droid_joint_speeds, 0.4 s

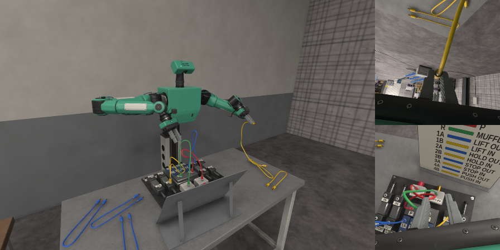R joints 100 77 -96 127 -104 60 -150, 544 -316 340, 53 23 -82, 41 -91 1, 28. L joints 54 52 -45 131 32 -103 -112, 583 294 366, 73 22 -65, -29 96 0, 13. Torso joints 788. Base. Camera 1347 -788 706, -79 53 -29, 56 83 1

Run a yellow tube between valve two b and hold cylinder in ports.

[0.00, 0.00, 0.00, 0.00, 0.00, 0.00, 0.00, 0.74, 0.24, -0.03, 0.11, -0.10, 0.24, -0.05, -0.18, 1.00, 0.000, 0.000, 0.000, 0.000]
